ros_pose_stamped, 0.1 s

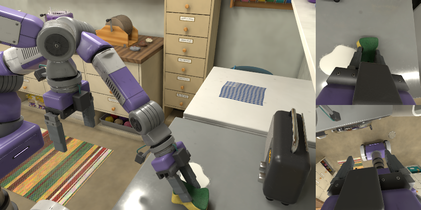R 424 66 199, 0 0 -100, 0 -100 0, 94. L 695 145 39, 61 -15 -78, -19 -98 4, 39. Camera 793 -295 553, -34 80 -50, 92 40 0
right_pose: {position: {x: 0.4242, y: 0.0662, z: 0.1988}, orientation: {x: -1.000, y: 0.000, z: 0.000, w: 0.000}}
right_gripper: {position: 0.0940}
left_pose: {position: {x: 0.6952, y: 0.1455, z: 0.0389}, orientation: {x: 0.939, y: -0.081, z: 0.331, w: 0.049}}
left_gripper: {position: 0.0389}

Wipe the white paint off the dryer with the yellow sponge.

right_pose: {position: {x: 0.4243, y: 0.0665, z: 0.1988}, orientation: {x: -1.000, y: 0.000, z: 0.000, w: 0.000}}
left_pose: {position: {x: 0.6952, y: 0.1454, z: 0.0229}, orientation: {x: 0.938, y: -0.081, z: 0.332, w: 0.052}}
left_gripper: {position: 0.0374}
